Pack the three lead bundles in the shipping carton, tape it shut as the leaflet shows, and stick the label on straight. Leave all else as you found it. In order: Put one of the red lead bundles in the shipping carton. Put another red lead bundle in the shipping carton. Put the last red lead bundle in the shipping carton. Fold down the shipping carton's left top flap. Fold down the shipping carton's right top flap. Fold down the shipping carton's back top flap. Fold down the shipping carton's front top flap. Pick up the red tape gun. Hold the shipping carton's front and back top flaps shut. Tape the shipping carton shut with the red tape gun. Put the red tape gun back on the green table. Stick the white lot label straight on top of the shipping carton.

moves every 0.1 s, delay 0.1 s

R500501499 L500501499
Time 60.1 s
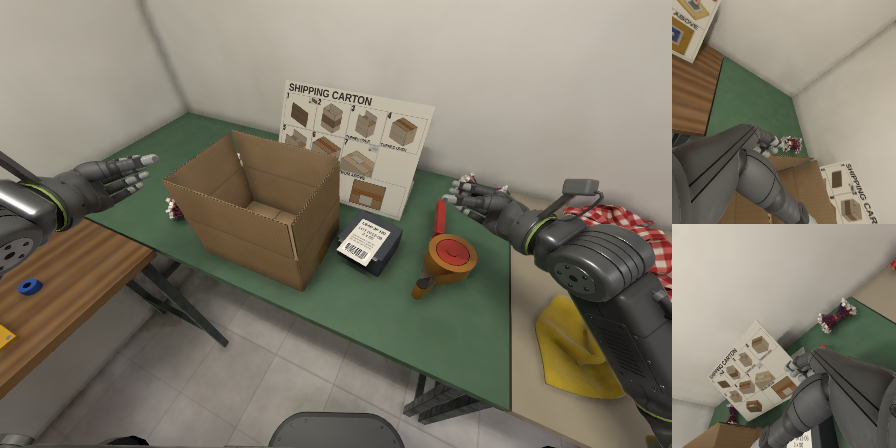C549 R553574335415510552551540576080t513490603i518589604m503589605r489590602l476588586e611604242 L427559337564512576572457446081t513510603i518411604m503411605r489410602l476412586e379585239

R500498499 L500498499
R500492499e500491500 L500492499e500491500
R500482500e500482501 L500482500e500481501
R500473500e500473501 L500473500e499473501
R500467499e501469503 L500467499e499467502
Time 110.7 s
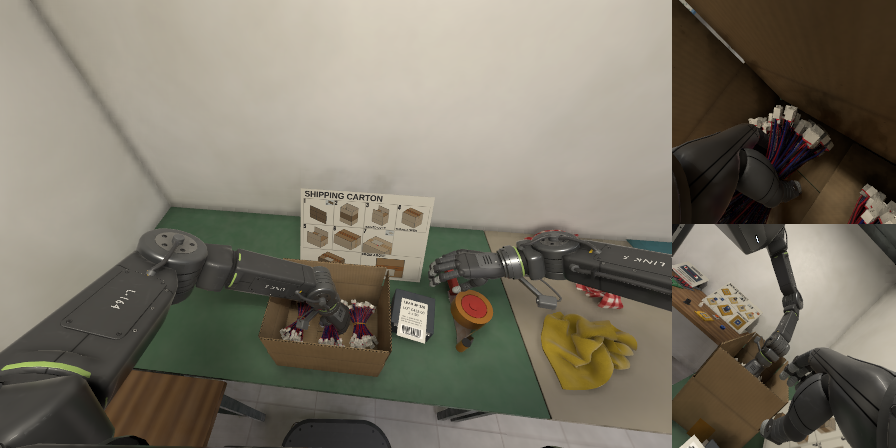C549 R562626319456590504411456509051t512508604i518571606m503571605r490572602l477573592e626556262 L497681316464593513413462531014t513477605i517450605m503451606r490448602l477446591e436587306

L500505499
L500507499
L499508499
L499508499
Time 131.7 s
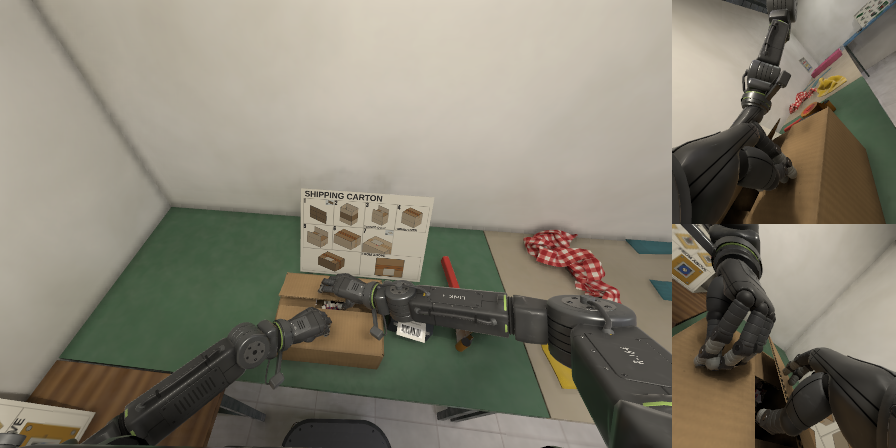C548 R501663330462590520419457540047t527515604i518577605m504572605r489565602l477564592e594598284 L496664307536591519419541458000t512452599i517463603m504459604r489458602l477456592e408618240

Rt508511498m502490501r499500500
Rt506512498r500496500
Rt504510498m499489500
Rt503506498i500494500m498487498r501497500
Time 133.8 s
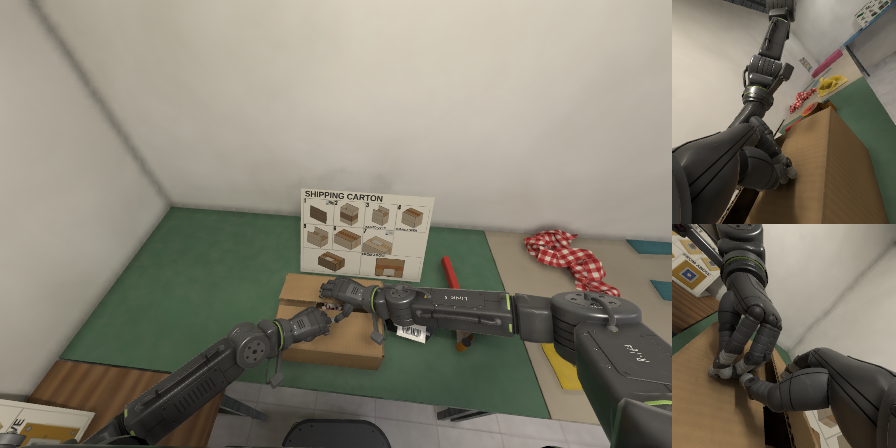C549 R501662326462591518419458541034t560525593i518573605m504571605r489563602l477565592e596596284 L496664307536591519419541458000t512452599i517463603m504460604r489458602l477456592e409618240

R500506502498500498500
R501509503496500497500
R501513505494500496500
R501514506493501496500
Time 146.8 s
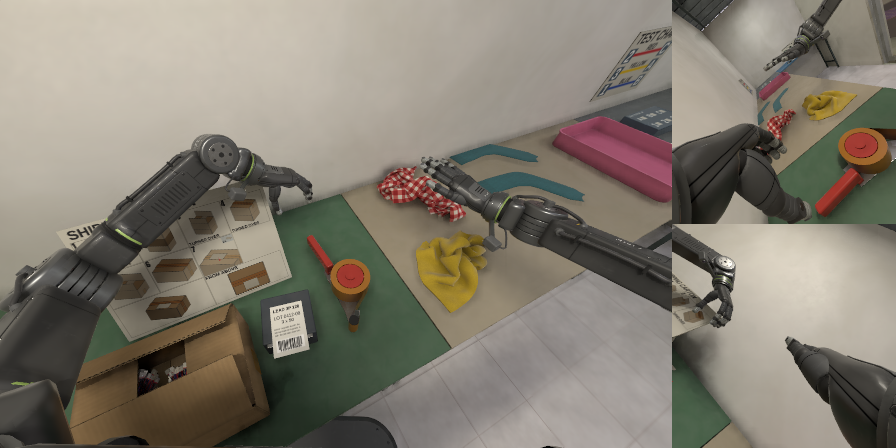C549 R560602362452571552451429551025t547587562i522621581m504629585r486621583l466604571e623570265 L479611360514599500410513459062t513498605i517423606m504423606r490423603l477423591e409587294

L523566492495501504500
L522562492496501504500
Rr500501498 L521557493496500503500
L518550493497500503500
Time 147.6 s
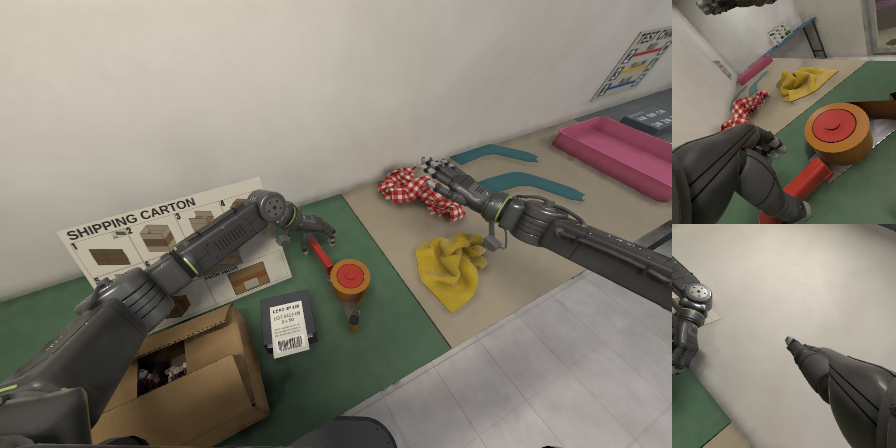C549 R560602362452571552451429551025t547587562i522621581m504629585r486620584l466604571e623570265 L491643356507599491409503460062t513498605i517423606m504423606r490423603l477423591e421597294

L500502499
hold
hold
Le497496502
L500500499e493486507
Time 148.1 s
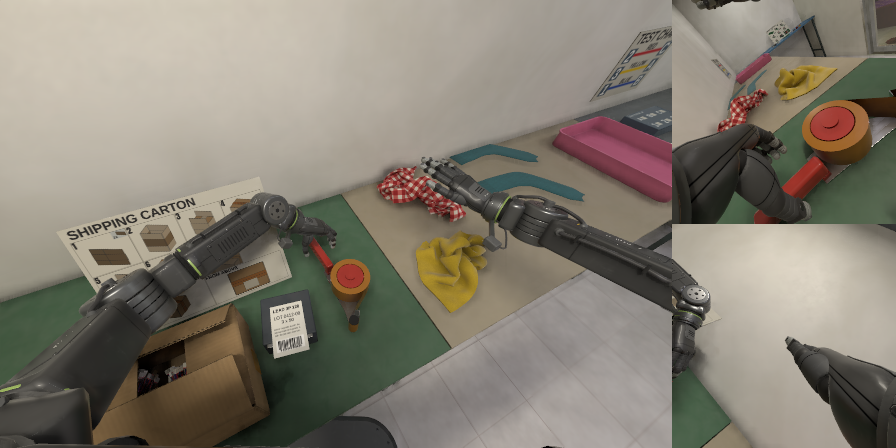C549 R560602362452571552451429551025t547587562i522621581m504629585r486620584l466604571e623570265 L491644356506599491409502460062t513498605i517423606m504423606r490423603l477423591e421598294

Le489477511
Le488470514
Le489467515
L499500499500500499500e491466515
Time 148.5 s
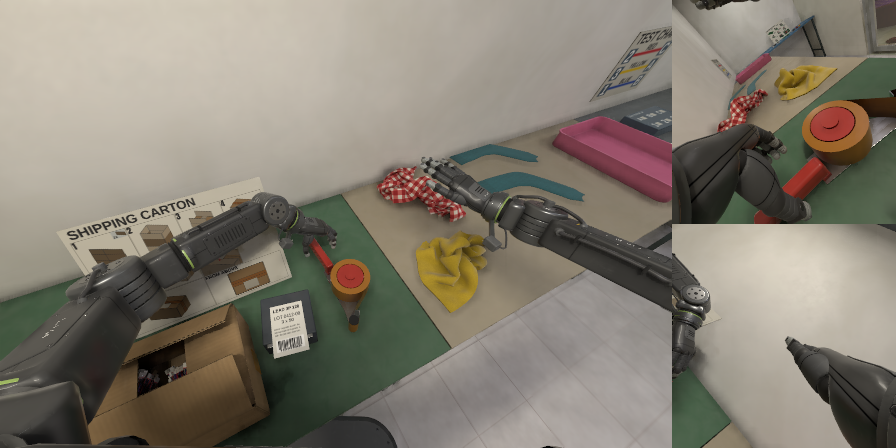C549 R560602362452571552451429551025t547587562i522621581m504629585r486620584l466604571e623570265 L492644356506599491408502460062t513498605i517423606m504423606r490423603l477423591e418590298

Le494467515
hold
hold
L499501499
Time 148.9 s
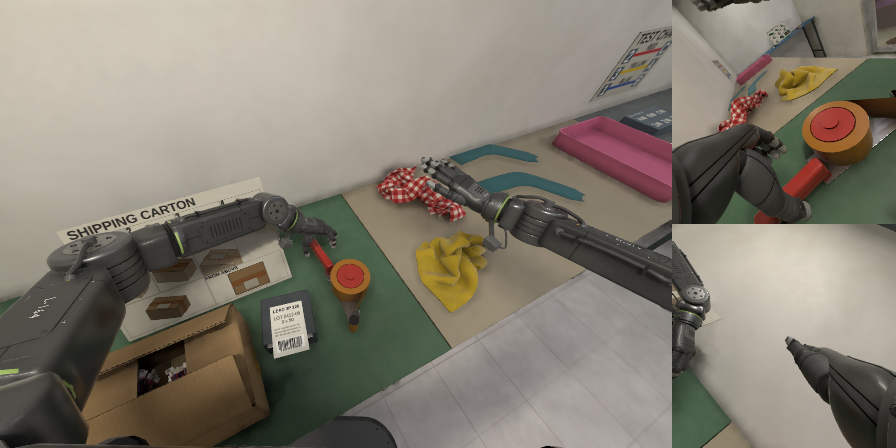C549 R560602362452571552451429551025t547587562i522621581m504629585r486620584l466604571e623570265 L491644356507599491408503460062t513498605i517423606m504423606r490423603l477423591e417582301

hold
hold
L500509499
L499517499
L499525499e508510499
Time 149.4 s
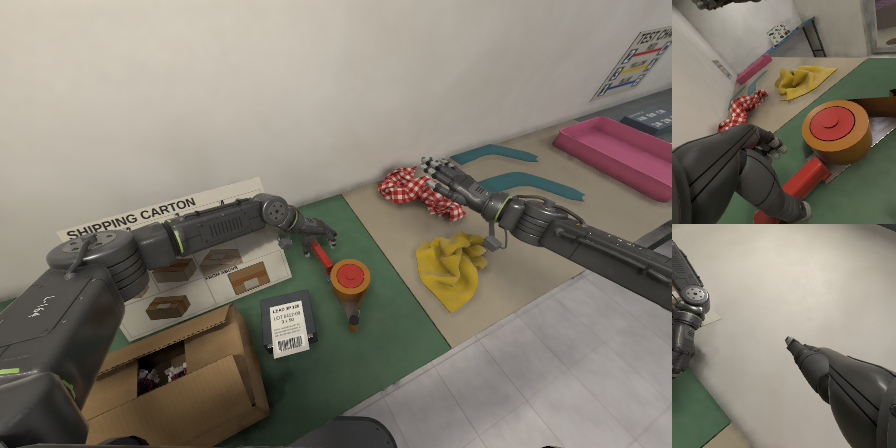C549 R560602362452571552451429551025t547587562i522621581m504629585r486620584l466604571e623570265 L491646356507599491408503460062t513498605i517423606m504423606r490423603l477423591e417582302

L499528499
L500529499
L499527499
L500524499
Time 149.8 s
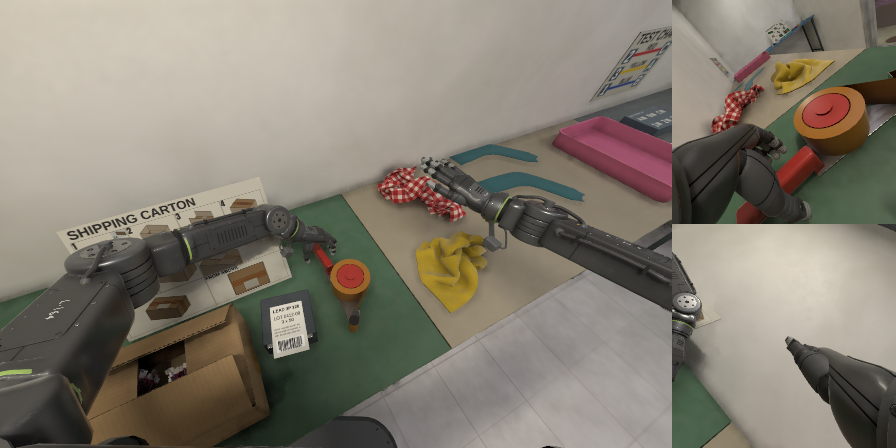C549 R560602362452571552451429551025t547587562i522621581m504629585r486620584l466604571e623570265 L491654356507599491408503460062t513498605i517423606m504423606r490423603l477423591e419585301

L500521499
L500517499
L499514499
L499509499
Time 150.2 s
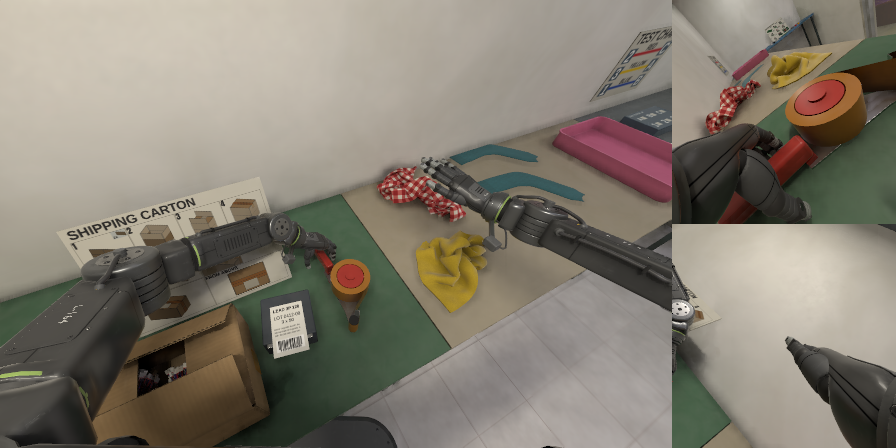C549 R560602362452571552451429551025t547587562i522621581m504629585r486621584l466604571e623570265 L491661356507599491408503460062t513498605i517423606m504423606r490423603l477423591e423590300

L499506499
hold
L500501499
hold
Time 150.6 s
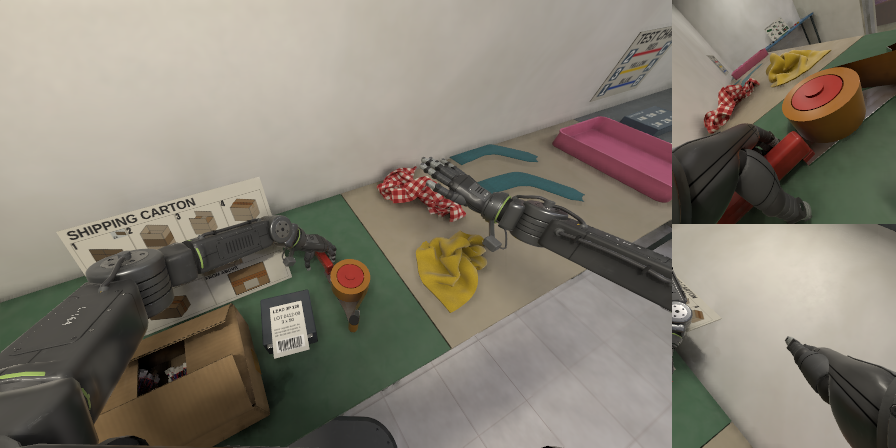C549 R560602362452571552451429551025t547587562i522621581m504629585r486621583l466604571e623570265 L491662356507599491409503460062t513498605i517423606m504423606r490423603l477423591e423591300

hold
L499501499
Rr500501498 L499503499
L500504499
L500505499
L500505499
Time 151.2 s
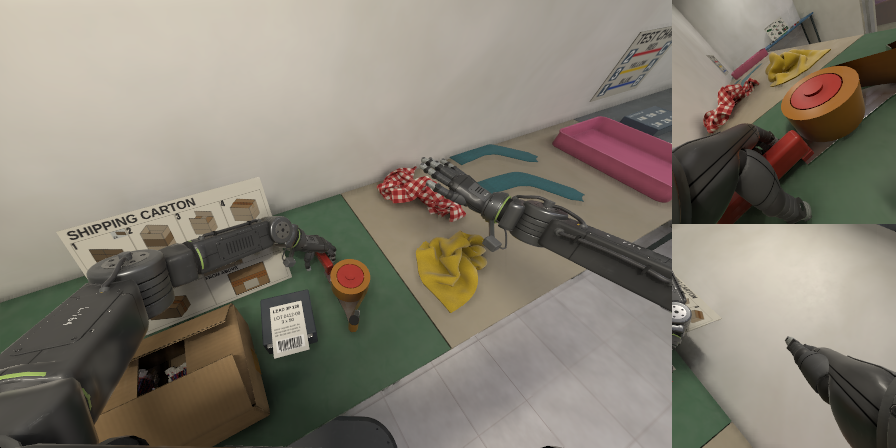C549 R560602362452571552451429551025t547587562i522621581m504629585r486620585l466604571e623570265 L491663356507599491408503460062t513498605i517423606m504423606r490423603l477423591e423591300

L500505499
L500505499
L500501499t500497500i500501500m500501500
Lt500490500i500505500m500503500
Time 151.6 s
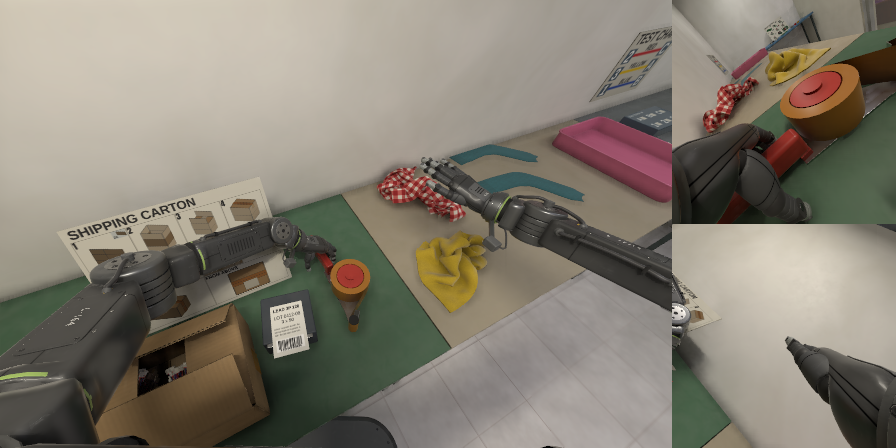C549 R560602363452571552451429551025t547587562i522621581m504629585r486620585l466604571e623570265 L491664357507599491409503460063t513499605i517423606m504423605r490423603l477423591e424592300

Lt500483500i500508500m500505500
Lt500483499i500508500
L500501499
hold
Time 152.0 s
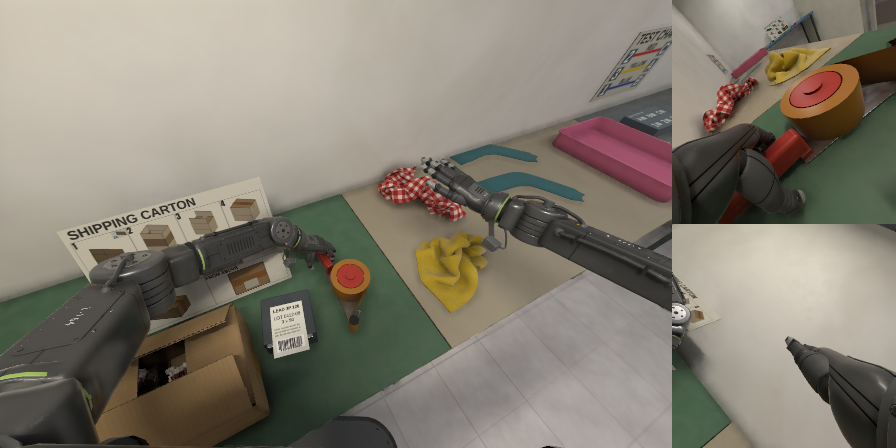C549 R560602363452571552451429551025t547587562i522621581m504629585r486620585l466604571e623570265 L491664356507599491409503460040t513483604i517432606m504428605r490423603l477423591e424591300

Lt500499500i500499500
L500500499t500511501i500497500m500502500r500506500l500503501
L500499499t500517501i500492500m500496500r500501500l500499500
L500501499t500517500i500492500m500494500r500499500l500498499
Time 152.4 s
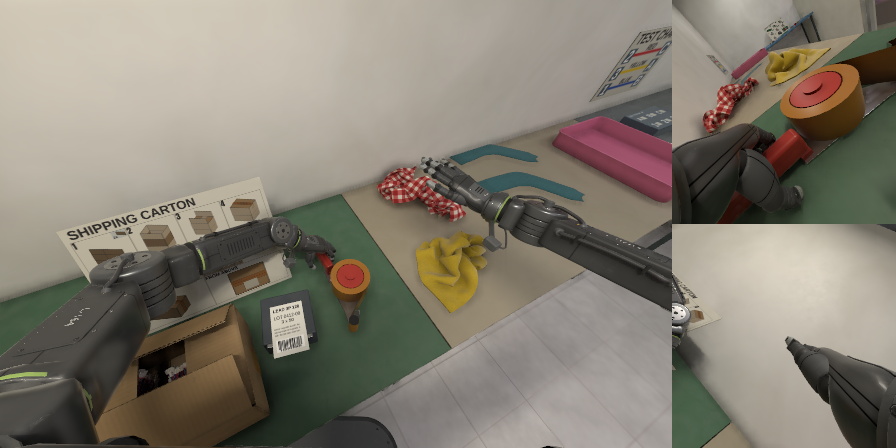C549 R560602362452571552451429551025t547587562i522621581m504629585r486620585l466604571e623570265 L491664356507599491409503460043t513485605i517430606m504429605r490426603l477425592e424592300

L499501499t500513499
Lt500505499
Lt500501500
Lt500498500
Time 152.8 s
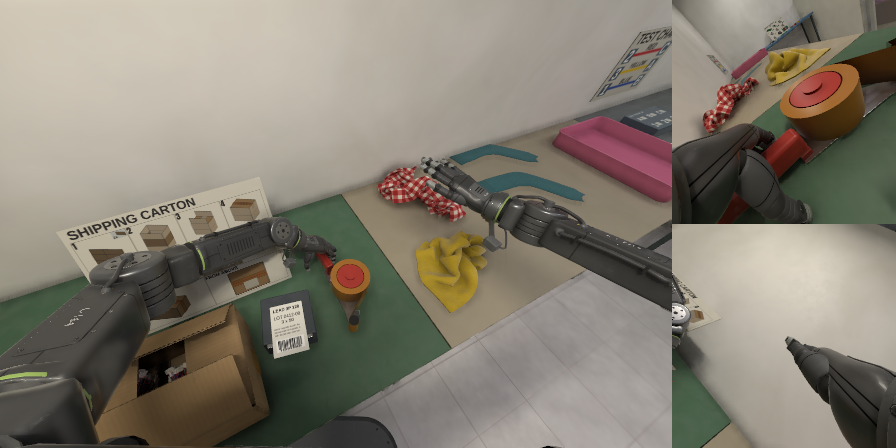C549 R560602362452571552451429551025t547587562i522621581m504629585r486620585l466604571e623570265 L491664356507599491408503460064t513500604i517423606m504423605r490423603l478424591e424592299

Lt501488500i500511500m500512500r500511500l496498499
Lt503476501i501513501m499510502r499513500l496509503
Lt502474500i502515500m499514498r498515499l498514503
Lt504467492i501515498m500502499r499515497l499509502
Lt505466485i499498499r500514496l499495499
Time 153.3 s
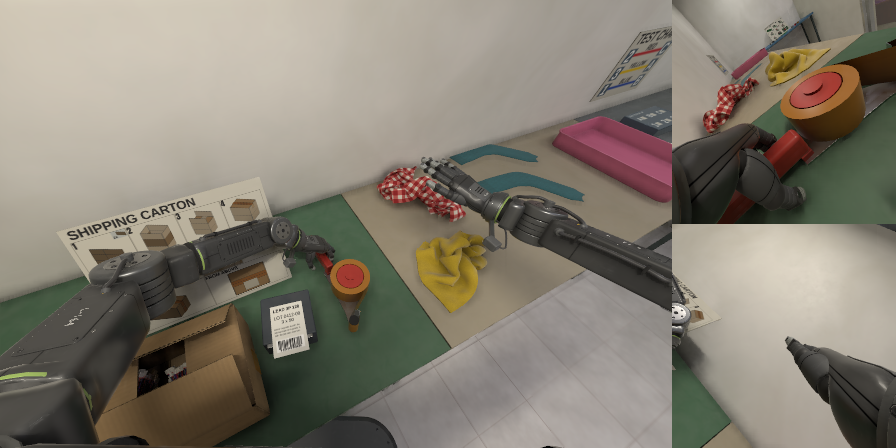C549 R560602362452571552451429551025t547587562i522621581m504629585r486620584l466604571e623570265 L491663356507599491408503460033t515480605i519435606m503433606r489436603l475433594e424591300

Lt505469481i499505500m500508501r501514495l496502500
Lt504472478i499507501m500510500r502513494l501513500
Lt503474476m500513495r502512494l502514501
Lt502474476i500511500m500504496r502512493
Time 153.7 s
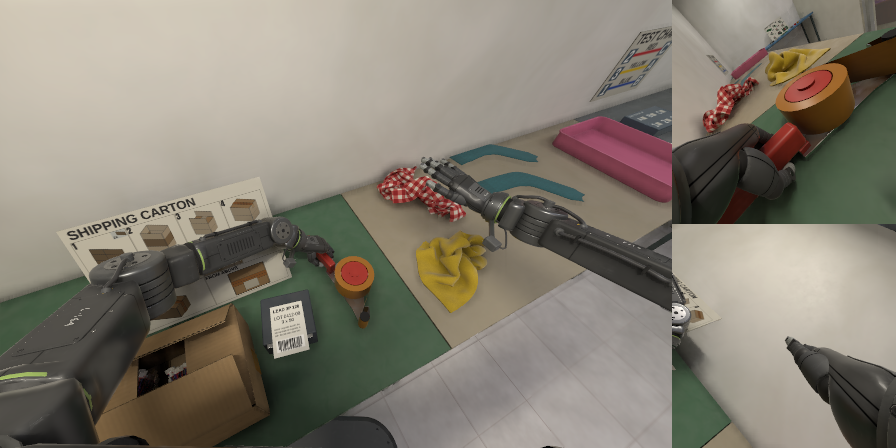C549 R560602362452571552451429551025t547587562i522621581m504629585r486620584l466604571e623570265 L491664356507599491408503460008t519459598i518435607m503440605r489451598l473440595e424591299

Li500512499m500504496r502512493l501503500
Lr502511492l501505499
Lr501511492l502506499
Ll502506499
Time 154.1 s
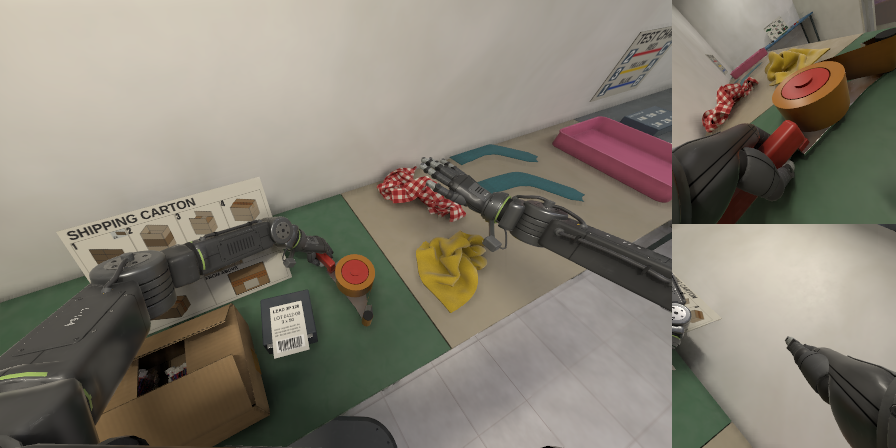C549 R560602362452571552451429551025t547587562i522621581m504629585r486620584l466604571e623570265 L491664356507599491408503460003t520457597i518435607m503448600r491457594l475447595e424592299

hold
hold
hold
L500500500
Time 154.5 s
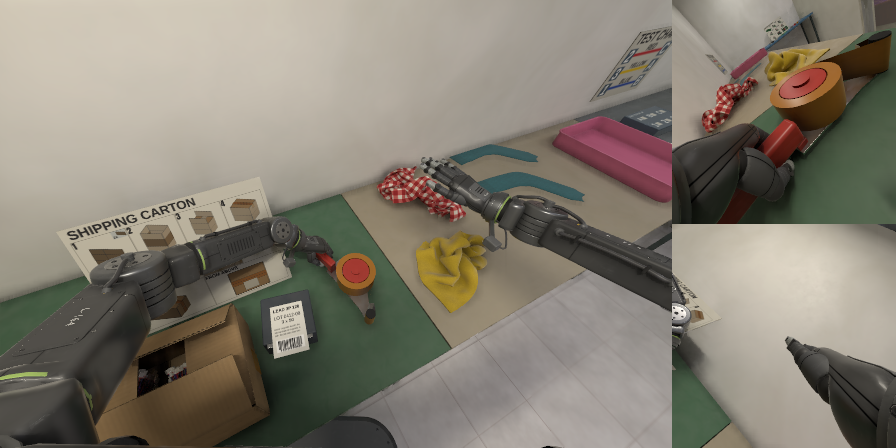C549 R560602362452571552451429551025t547587562i522621581m504629585r486620584l466604571e623570265 L491664356507599490408502460002t520457596i518435607m503448600r490461591l476451594e424592299

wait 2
Rr499502497 Lt500486489i500502499m500507501r502507496l499496500
Lt498517503i500512498m501512493r502510491l501500499
Lt497525506m501512493
Lt497526506m501511492
Rr500502497 Lt498518503m500510490
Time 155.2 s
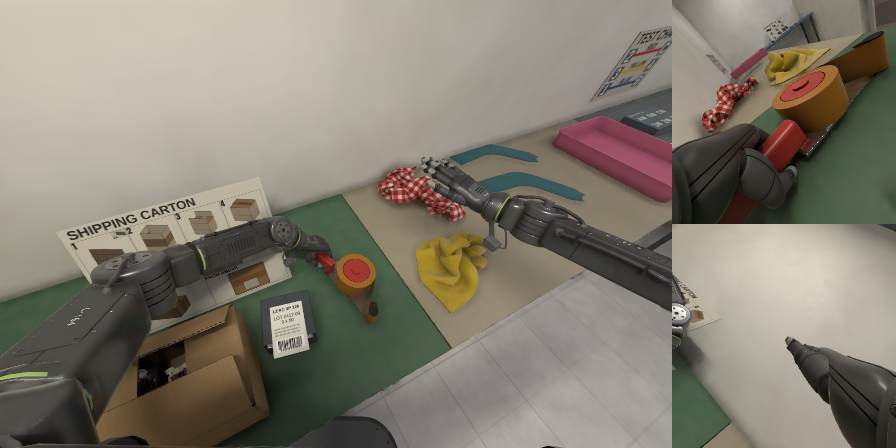C549 R560602362452571552451429551025t547587562i522621581m504629585r485620584l466604571e623570265 L491664356507599491408503460005t518469599i518444606m504459595r492469585l476451593e424592299

Lt498514502m500509490r500502497
Lt498507501i500502499m500508490r500502496
Rr500502497 Lt499502501i500506498m500507489r499505494
Lm501507489r499505494
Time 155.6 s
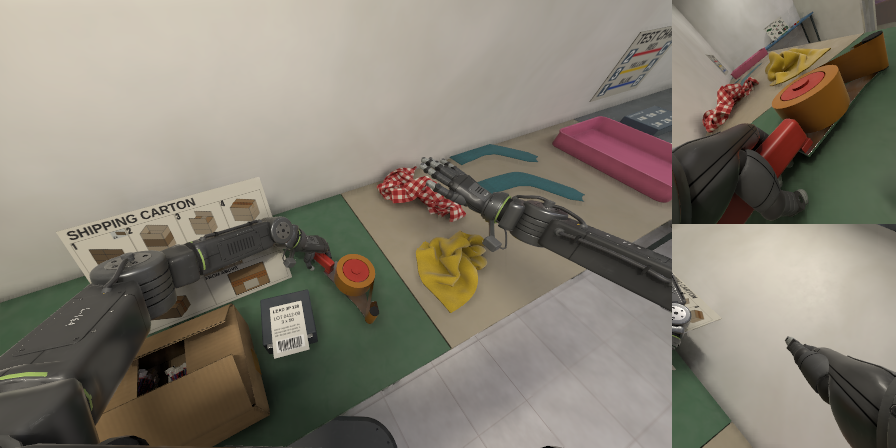C549 R560602362452571552451429551025t547587562i522621581m504629585r485620584l466604571e623570265 L491664356507599491408503460018t516490603i518448605m504470584r492471581l476451593e424592299

Lt500498500m501506489r499504495
Rr500502497 Lm501505489
Lm501504489
Lm500504489
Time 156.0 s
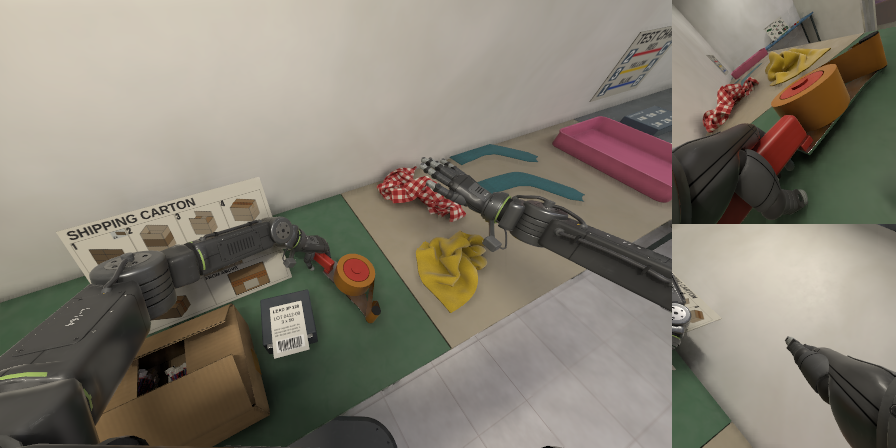C549 R560602362452571552451429551025t547587562i522621581m504629585r485619585l466604571e623570265 L491664356507599491409503460010t515488603i518453603m505477572r491477575l476451593e424592299

Lm499503489
Lt500486502i499513493m499500494r502502492l503506498
Lt501481499r503503491l506511496
Lt503470491i499513492r502502492l506511495
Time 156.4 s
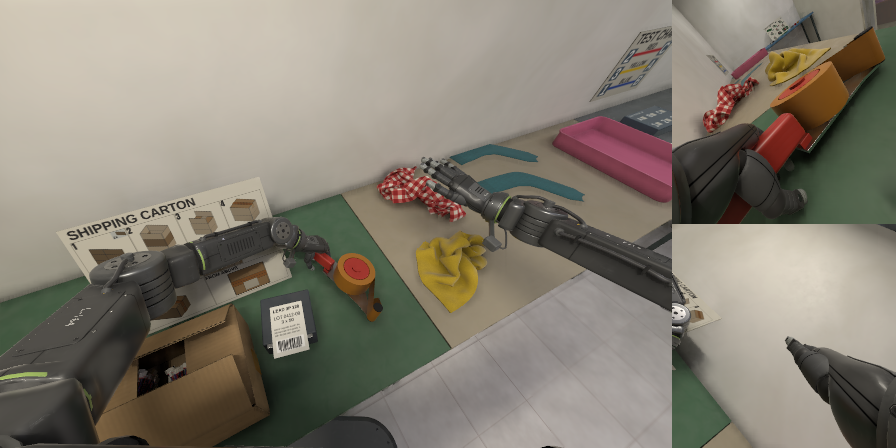C549 R560602362452571552451429551025t547587562i522621581m504629585r486619585l466604571e623570265 L491664356507599492409503460001t515483605i517460600m505478570r491478570l478455592e424592299

Lt505467484i499509493r502501492l505511494
Lt504469481i498510491r502502490l504510493
Lt504470479i498511491r502502489l504509493
Lt503471479i498511491r501502489l503506494
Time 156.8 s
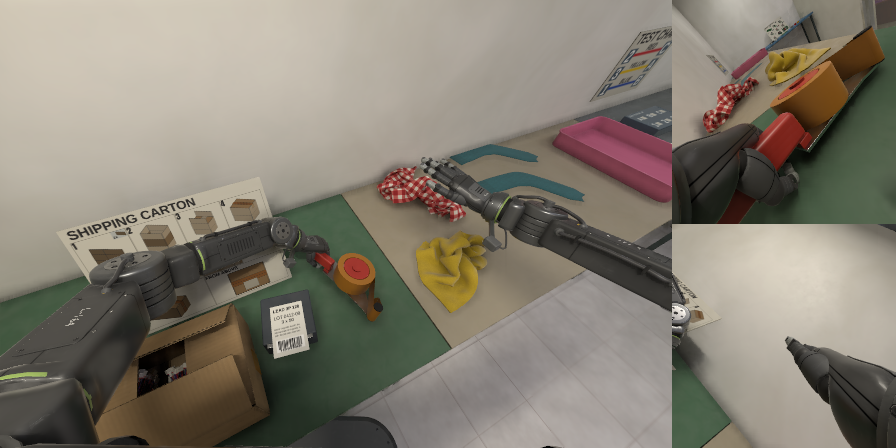C549 R560602362452571552451429551025t547587562i522621581m504629585r486619585l466604571e623570265 L491664356507599491408503460000t517468601i517462598m505478569r493479567l483468586e424592299

Ll502504495
Lt503473481l502503496
hold
hold
L499489499
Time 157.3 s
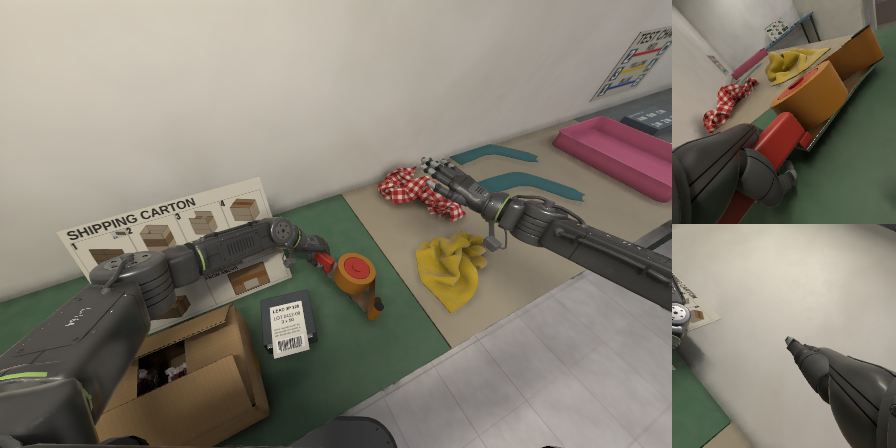C549 R560602362452571552451429551025t547587562i522621581m504629585r486619585l466604571e623570265 L491664356507599492408503460000t517466600i518460597m504478568r494479566l484475579e424592299

L499478500
L499466500
L500460500l503501496
L500456499
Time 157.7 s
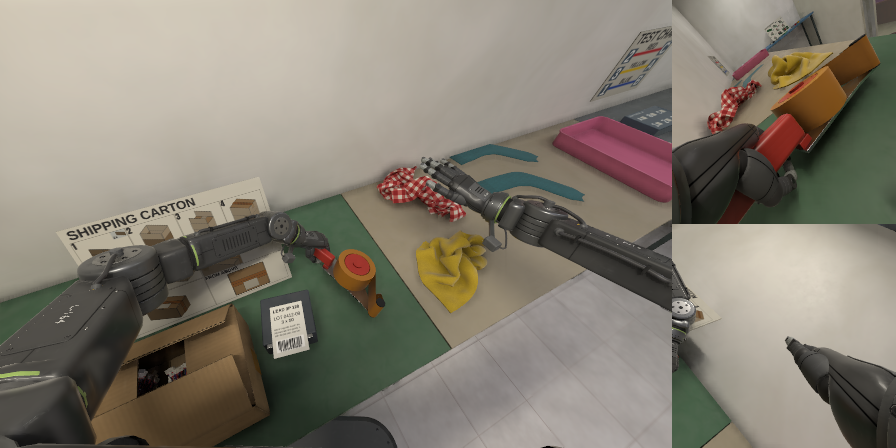C549 R560602362452571552451429551025t547587562i522621581m504629585r485620585l466604571e623570264 L491656357506599492409502460000t516466600i518460597m504478569r494480566l485475578e420587300

L500458499l502501496
L500463499l502501496e489481504
L500470499l502501496e492484503
L500480498l502501496e494488502
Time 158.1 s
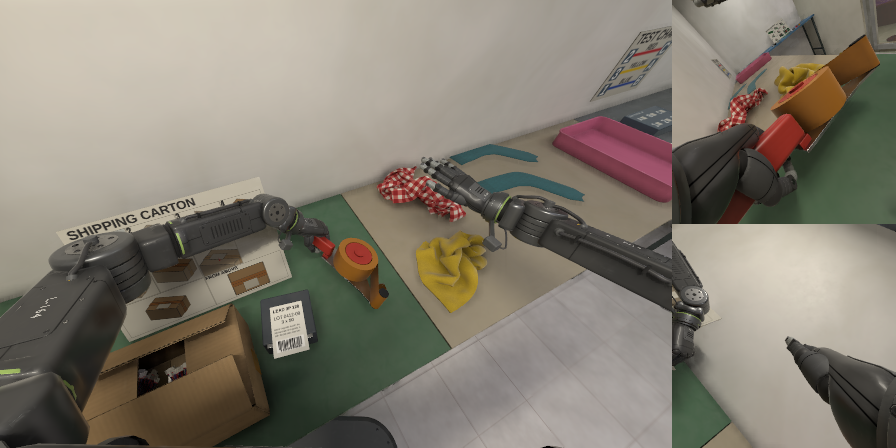C549 R560602362452571552451429551025t547587562i522621581m504629585r485620585l466604571e623570264 L491644357506600492408502460000t516466600i518460597m504478569r494480566l485477573e416581302

hold
hold
hold
hold
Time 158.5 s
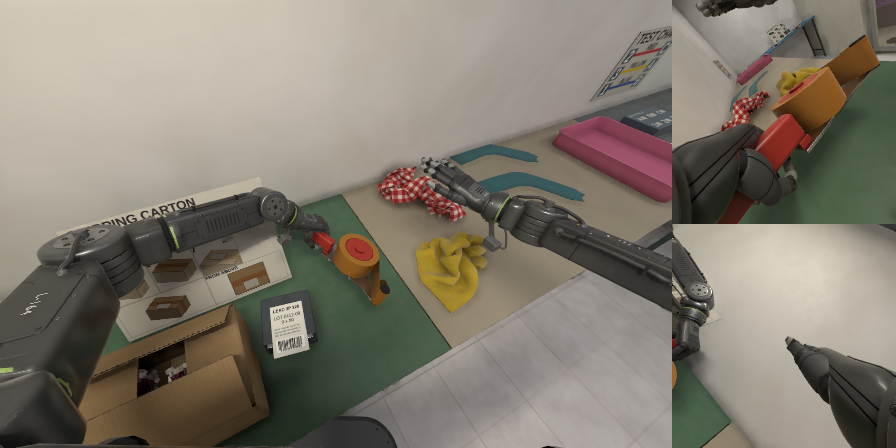C549 R560602362452571552451429551025t547587562i522621581m504629585r485620584l466604571e623570264 L491641356506599492408502460000t517466600i518460597m504478569r494480566l485477571e415579302

L500499499499500498500
hold
Lt493492501i498511491m501497497r499499496l502499497
Lt494491500l502500496
Lt495489499i498510492l502500496
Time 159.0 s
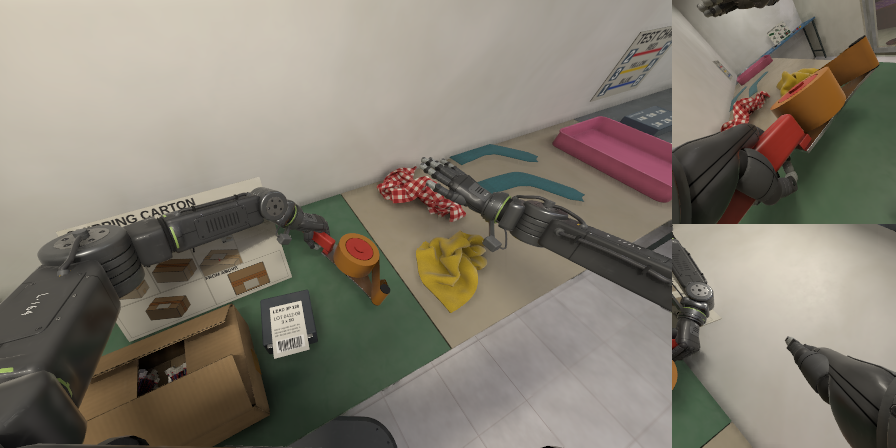C549 R560602362452571552451429551025t547587562i522621581m504629585r485620584l466604571e623570264 L491641356507599491408503460000t515469602i518462596m504476570r493479567l485477569e415579302

Lt498485496i499507496m501500496l502500495
Lt499483495i499504498m501500495
Ll503500495
Rr500502497 Lt500482494m501501495l503500495
hold
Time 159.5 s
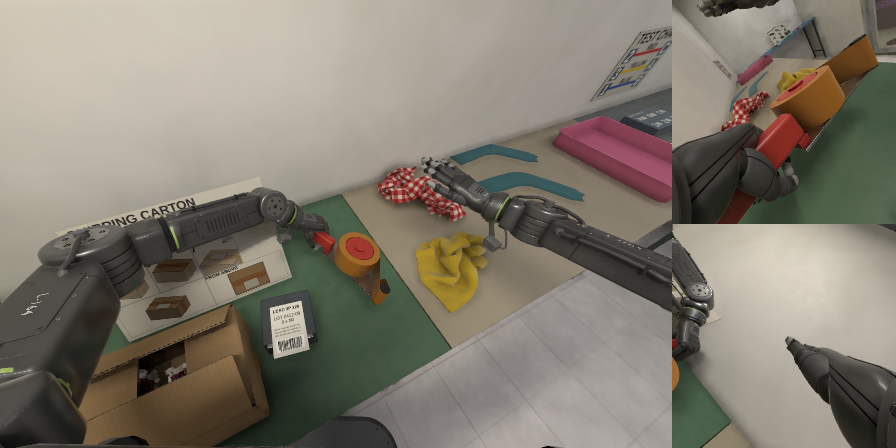C549 R560602362452571552451429551025t547587562i522621581m504629585r486620584l466604571e623570264 L491641357507599491409503460000t514470604i518464594m504476570r493478567l484477566e416579302

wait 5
L500499498
hold
hold
hold
L495492499505498499500
L491485498511496499500
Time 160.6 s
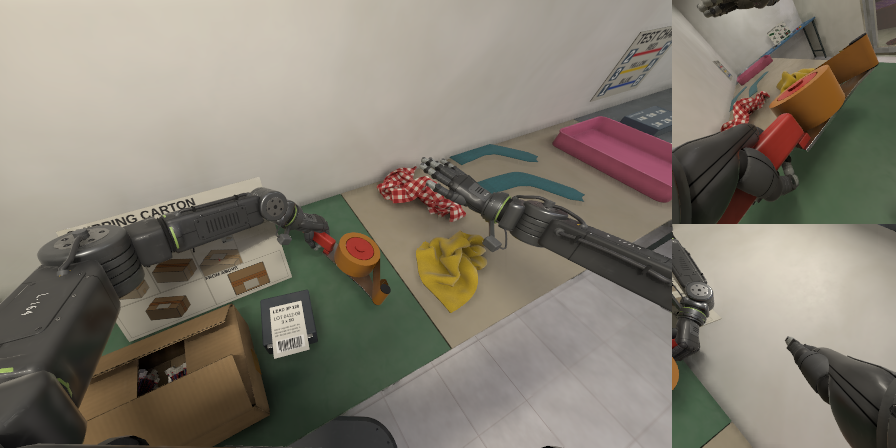C549 R560602362452571552451429551025t547587562i522621581m504629585r486620584l466604571e623570264 L491641356507599491409503460000t514470604i518464594m504476570r493478567l484477566e415579302

L486478498517494499500
L484474497520493499500
L483471497522492499500
L484470497523492498500
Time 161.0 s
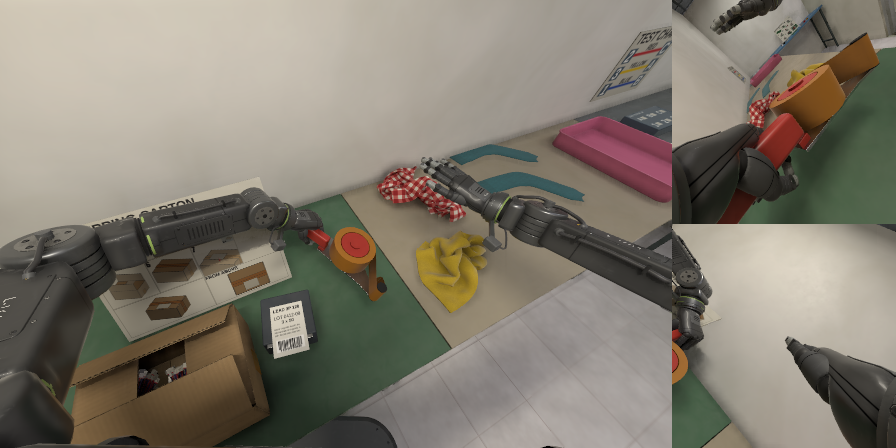C549 R560602362452571552451429551025t547587562i522621581m504629585r486620584l466604571e624570264 L487635357506599510411510455000t514470604i518464594m504476570r493478567l484477566e408576299

L484470497523492498500l503500494
L483469497523493498500r500500495l503501493
L482468499524494498500l503501494
L482467500525494497500
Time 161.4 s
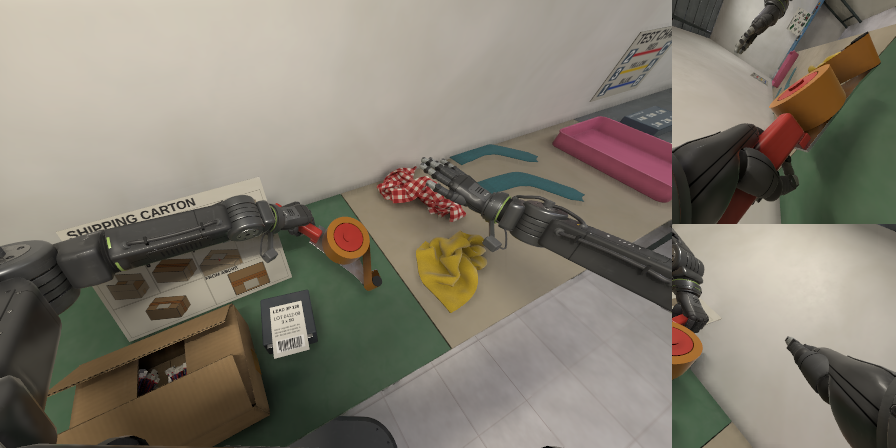C549 R560602362452571552451429551025t547587562i522621581m504629585r486620584l466604571e623570264 L482625357505593535415523452000t514470604i518464594m504476570r493478567l484477566e399576292

L481467501525495497500r499499496
L481467501525496497500
L481466501525497497500
L481466501525498497500
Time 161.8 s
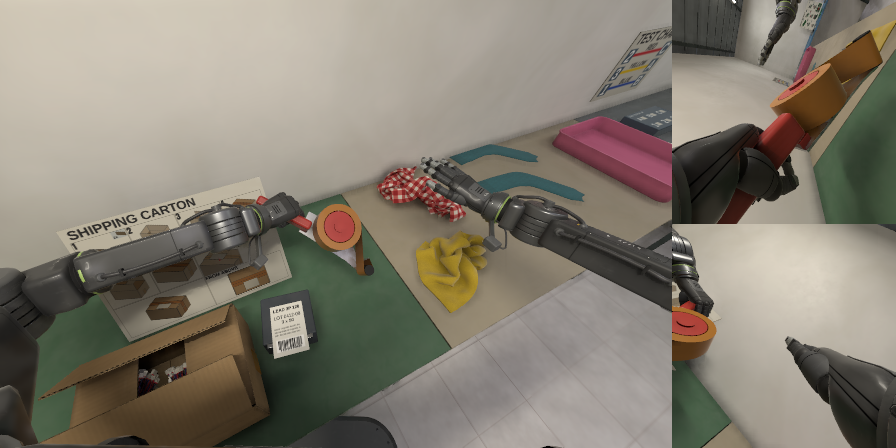C549 R560602362452571552451429551025t547587562i522621581m504629585r486620584l466604571e623570265 L476614359504580560419537456000t514470604i518464594m504476570r492477567l484477566e393579283

L481465500525500497500
L481464500525501498500
L480463500525502499500i498506496e489506476
L480463499525504499500i498507494e490506476
